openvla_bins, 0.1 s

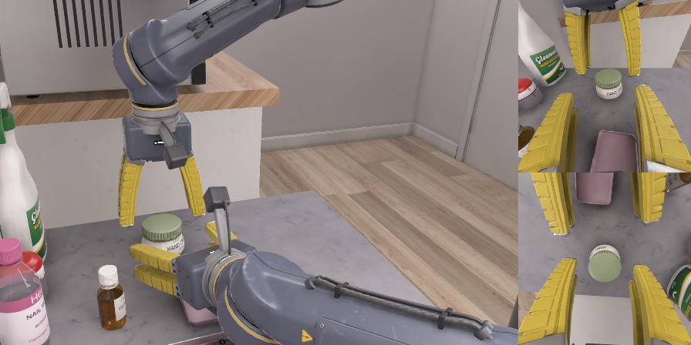R -150 64 750, -3 91 41, -94 11 -31, 85. L -118 108 695, -54 -11 84, 84 -20 51, 90. Camera 443, 3 -91 -42

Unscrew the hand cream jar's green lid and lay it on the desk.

128 132 130 128 128 128 184 128 128 128 128 128 128 208
